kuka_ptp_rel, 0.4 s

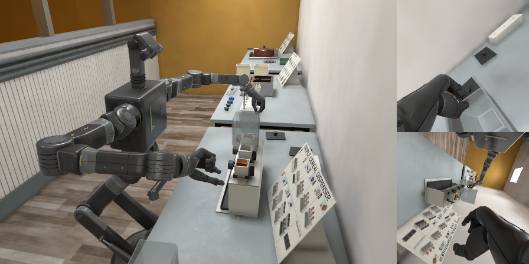R joints 47 98 -43 99 159 -59 -146, 438 -398 342, 82 28 -51, -32 95 1, 29, tips 15 17 124, 15 78 126, 6 44 74, -10 40 65, -22 39 59. L joints 83 78 -87 55 113 -51 -35, 487 655 174, 0 0 -100, -100 6 0, 0, tips 15 -40 124, 24 -51 125, 6 -51 124, -10 -40 59, -21 -39 54. Torso joints 262. Base. Camera 592 -1166 831, -24 88 -40, 97 25 -4

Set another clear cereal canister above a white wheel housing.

R: PTP_REL {A1 -0.01, A2 -0.04, A3 0.04, A4 0.00, A5 -0.06, A6 0.00, A7 0.06}
R: GRIP(29.0)
L: PTP_REL {A1 8.50, A2 2.35, A3 3.74, A4 12.39, A5 -13.18, A6 -9.42, A7 15.76}
L: SET_ring({ring_x -0.9, ring_y -1.6, ring_z -3.0})
L: SET_little({little_x -0.7, little_y -1.8, little_z -3.0})
